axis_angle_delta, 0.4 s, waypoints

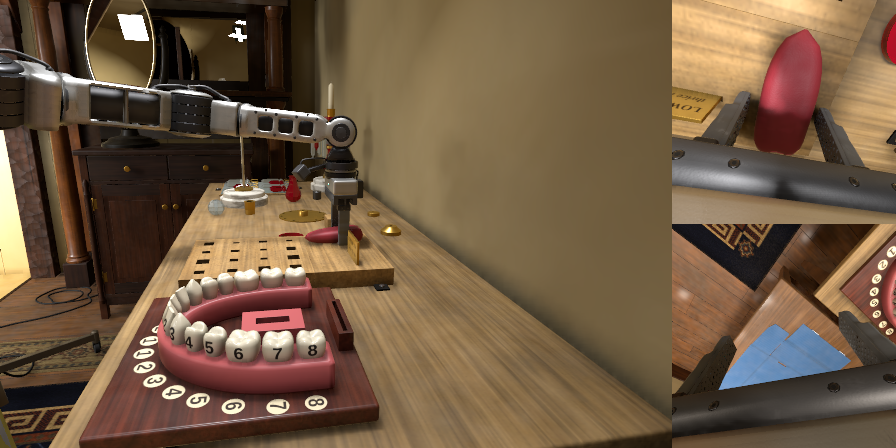R 395 -81 287, 0 0 -100, 0 100 0, 110. L 398 646 48, 0 0 -100, -61 79 0, 70. Base. Camera 779 -109 298, -44 86 -26, 89 46 1

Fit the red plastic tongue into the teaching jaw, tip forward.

right position: 0.0 0.0 0.0
left position: 0.0 0.0 0.0; rotation: 0.00 0.01 1.00 0.5; gripper: 4.1
